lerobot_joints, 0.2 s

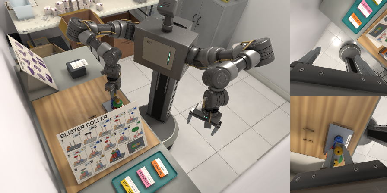R joints 112 19 -109 124 -69 11 100, 424 -132 148, 0 0 -100, -100 -6 0, 26. L joints -29 140 31 103 -69 39 137, 479 415 315, 0 0 -100, 0 -100 0, 110. Torso joints 734. Base. Camera 1083 397 1090, -60 -28 -75, -50 86 8
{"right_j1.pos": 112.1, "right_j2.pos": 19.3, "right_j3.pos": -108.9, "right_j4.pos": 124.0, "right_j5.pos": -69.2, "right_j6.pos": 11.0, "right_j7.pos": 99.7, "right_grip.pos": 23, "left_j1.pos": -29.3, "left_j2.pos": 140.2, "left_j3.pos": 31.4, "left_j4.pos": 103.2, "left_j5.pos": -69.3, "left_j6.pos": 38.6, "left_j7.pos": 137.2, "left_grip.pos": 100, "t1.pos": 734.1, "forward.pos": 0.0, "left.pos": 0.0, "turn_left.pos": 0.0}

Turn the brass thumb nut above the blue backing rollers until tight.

{"right_j1.pos": 111.6, "right_j2.pos": 19.3, "right_j3.pos": -108.3, "right_j4.pos": 123.8, "right_j5.pos": -69.8, "right_j6.pos": 11.0, "right_j7.pos": 128.3, "right_grip.pos": 0, "left_j1.pos": -29.3, "left_j2.pos": 140.3, "left_j3.pos": 31.4, "left_j4.pos": 103.1, "left_j5.pos": -69.3, "left_j6.pos": 38.7, "left_j7.pos": 137.1, "left_grip.pos": 100, "t1.pos": 733.7, "forward.pos": 0.0, "left.pos": 0.0, "turn_left.pos": 0.0}
